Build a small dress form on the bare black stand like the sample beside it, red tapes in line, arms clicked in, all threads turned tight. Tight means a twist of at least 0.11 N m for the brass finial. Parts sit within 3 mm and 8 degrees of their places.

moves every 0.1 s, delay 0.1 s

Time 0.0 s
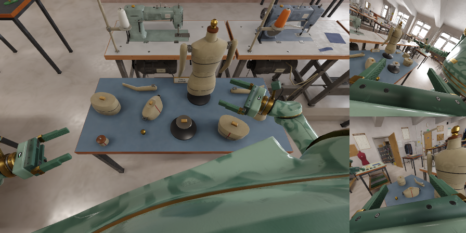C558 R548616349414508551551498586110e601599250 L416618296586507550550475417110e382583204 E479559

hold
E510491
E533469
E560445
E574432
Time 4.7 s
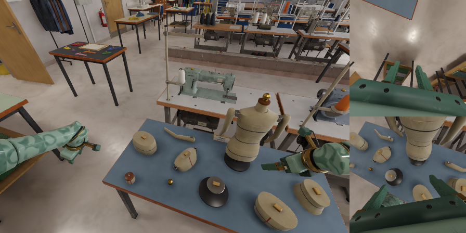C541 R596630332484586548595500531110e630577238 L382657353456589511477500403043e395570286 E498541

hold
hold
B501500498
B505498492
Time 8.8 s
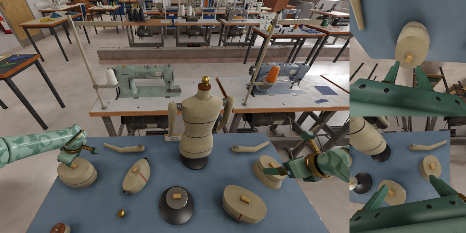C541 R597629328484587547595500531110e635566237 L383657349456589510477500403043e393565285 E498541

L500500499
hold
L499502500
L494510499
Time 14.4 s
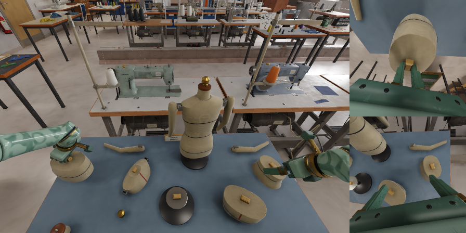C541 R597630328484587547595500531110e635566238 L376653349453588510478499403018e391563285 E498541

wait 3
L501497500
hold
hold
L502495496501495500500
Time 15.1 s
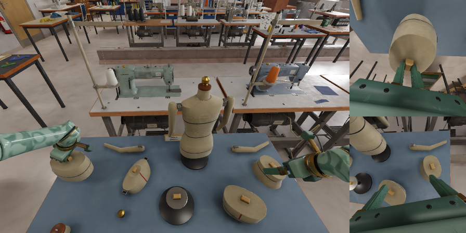C541 R597630328484587547595500531110e635566238 L376653349453588510478499403018e391563285 E498541

L503493493501490499500
L505493491501486498500
L506495489502483498500
L508497488502481499500
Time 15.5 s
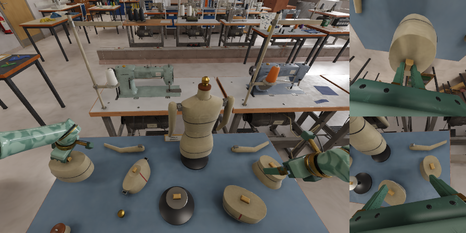C541 R597630328484587547595500531110e635566238 L378651346454589503497501400018e391562285 E498541

L508497488501481498500
L510497489501481498500
L510496489501481498500
L512496489500481498500
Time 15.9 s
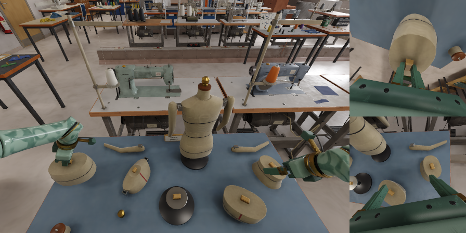C541 R597630328484587547595500531110e635566238 L382651341458590491525503403018e392562286 E498541

L512496489500481497500
L513497489500481498500
L514497489500481498500
L516496489500481498500
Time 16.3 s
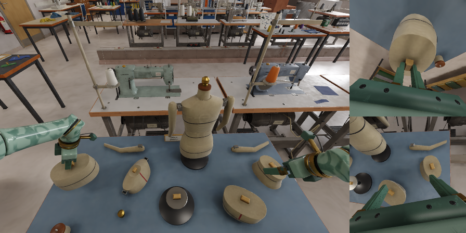C541 R597630328484587547595500531110e635566238 L387650337465591480552501414018e393562287 E498541

L517495490500481498500
L518495490500481498500
L518495491500481497500
L519495491499481497500
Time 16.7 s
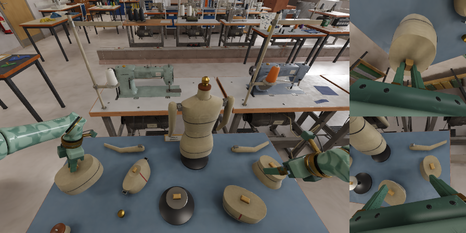C541 R596630328484587547595500531110e635566238 L394649333475592471574499433018e393563287 E498541

L520495491499481498500
L521495491499481498500
L521494491499481498500
L522494491498481498500
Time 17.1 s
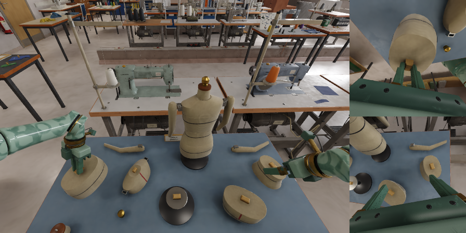C541 R596630328484587547595500531110e635566238 L403647329487592464590496456018e393563286 E498541

L523494492498482498500
L525494492499481498500
L525494492499481498500
L526493492498481498500
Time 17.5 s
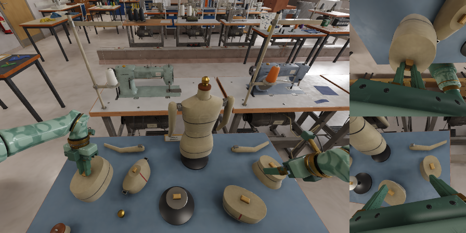C541 R596630328484587547595500531110e635566238 L413645326500592461598493483018e392565285 E498541

L526493493498481498500
L528493494498481498500
L528493493498481498500
L529493493498482498500
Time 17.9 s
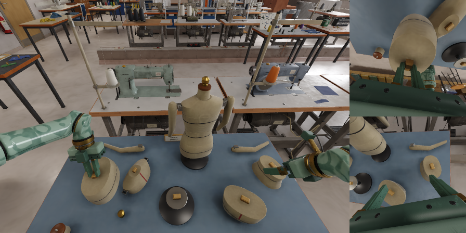C541 R596630328484587547595500531110e635566238 L425643323514590460599490512018e390567283 E498541

L529492494498481498500
L530492494498481498500
L531493494498481499500e499512493
L532493495497481499500
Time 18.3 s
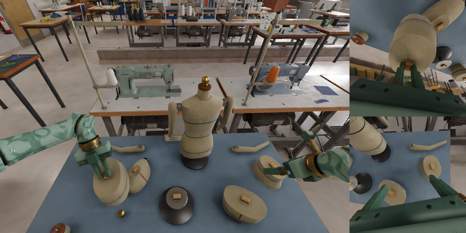C541 R596630328484587547595500531110e635566238 L438641321526589463591489540018e390571280 E498541

L532492495497481499500
L533492495498481499500
L533493495498482499500
L534493496498482499500
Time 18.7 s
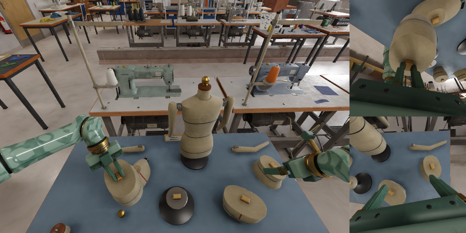C541 R596630328484587547595500531110e635566238 L452638319537588469576491564018e390575278 E498541

L534493496498481499500
L535493496497481499500
L536493496497481500500
L537493496498481500500
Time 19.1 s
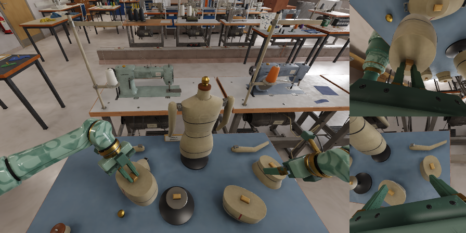C541 R596630328484587547595500531110e635566238 L467636318544587478555493583018e393581277 E498541

L537494496498481500500
L537495496497481500500
L538496497497481500500
L539497497498481500500
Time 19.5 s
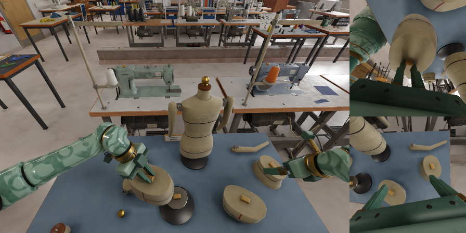C541 R596630328484587547595500531110e635566238 L483635317548587488530497595018e400587278 E498541

L539499497498481501500
L538503497498482501500
L536508497498484500500
L526513497499488500500
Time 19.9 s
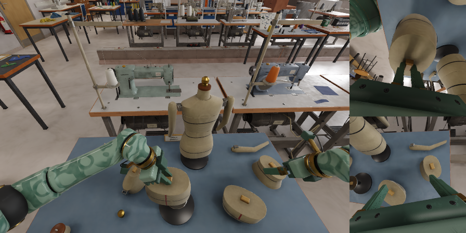C541 R596630328484587547595500531110e635566238 L499637316549587499503500600018e411593279 E498541

L515515499499492500500
L506510499
hold
hold
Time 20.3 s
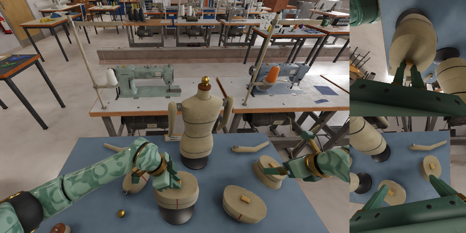C541 R596630328484587547595500531110e635566238 L504641315548587501496501600018e415597277 E498541

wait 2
L500500499
L500502498501501500500
L500506498
L500510499
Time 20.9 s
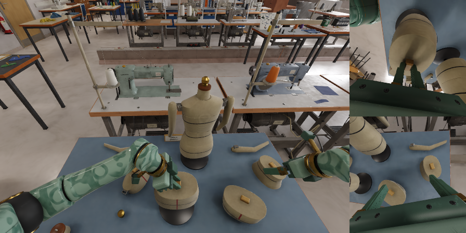C541 R596630328484587547595500531110e635566238 L504643315548588502497500600018e415597277 E498541

L500512499
L499511499
L499506500
L499501500
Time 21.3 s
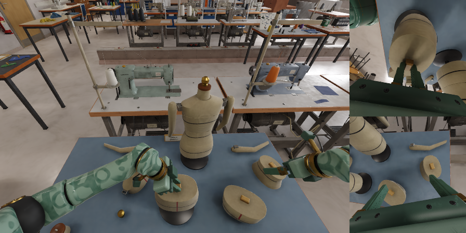C541 R596630328484587547595500531110e635566238 L504647315548587502497500600018e416599275 E498541

hold
hold
L499503500500500500524
hold
hold
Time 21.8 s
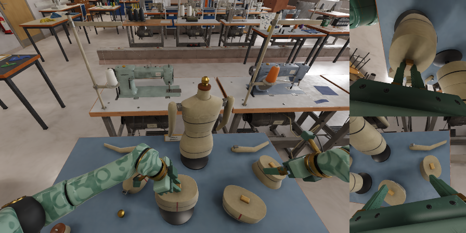C541 R596630328484587547595500531110e635566238 L504648315548587502497500600040e416599276 E498541

hold
L497495499
L491485499
R504503502500500500489 L487478500
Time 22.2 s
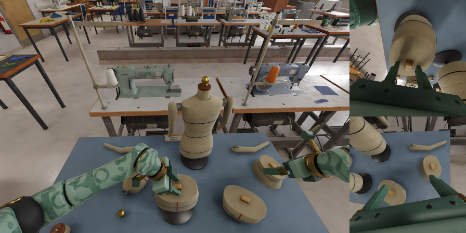C541 R596630328484587547595500531110e634566238 L502645315548587501497500600042e414598276 E498541

R512508506500499500500 L486480500
R522516512500498500469 L487485499500501500500
R532525518499497499500 L488488498500502500500
R536531522499497499473 L488489494
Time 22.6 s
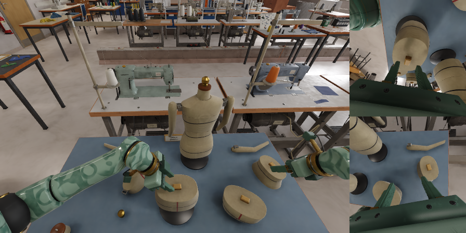C541 R605637333483587546594500534068e633570240 L496638315548587501498499600042e408595276 E498541

R537533524 L487488490500501499500
R534535524500498500500 L486486487500502499500
R529536524500498499500 L487484485
R521534521500498499500 L490486487
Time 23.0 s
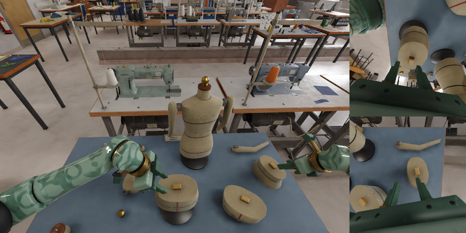C541 R619651343481588544593501537042e626581249 L491632310549587501500499600042e401592273 E498541

R511527516 L494491492
R504518510 L497495496
hold
R500501501
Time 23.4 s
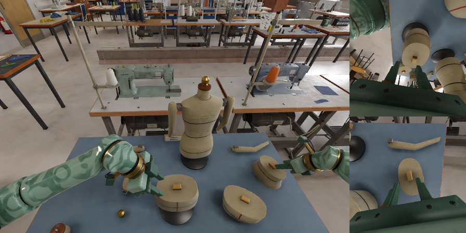C541 R622660347481588544592501538042e620586256 L489630307549587500500499600042e399591272 E498541

hold
hold
R500507505500501499500
R500515511
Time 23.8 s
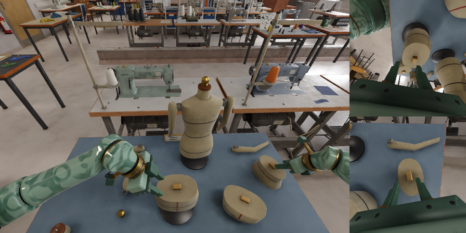C541 R622661348482588544593500538042e619587257 L489630307549587500500499600042e399591273 E498541

R498520513501501499500
R497520511
R496518509 L500500499
R496514507
